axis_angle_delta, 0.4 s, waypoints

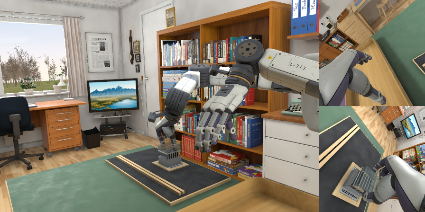R 477 -454 89, -25 0 -97, -1 -100 0, 36, tips 15 12 124, 15 79 125, 6 45 62, -10 42 56, -22 42 51. L 595 -100 207, 0 0 -100, -100 0 0, 96, tips 15 12 123, 21 -106 124, 4 -106 125, -13 -107 122, -28 -104 102. Camera 1044 306 382, -57 -81 -14, -82 58 -4

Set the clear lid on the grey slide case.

right position: 0.1 -0.1 -1.1; rotation: -0.17 -0.96 0.24 0.1; gripper: 2.0; thumb: 0.1 1.6 -0.2; index: 0.1 -1.5 -0.2; middle: 0.0 -0.1 0.1; ring: 0.0 -0.1 0.1; little: 0.1 -0.1 0.1
left position: 0.0 0.0 0.0
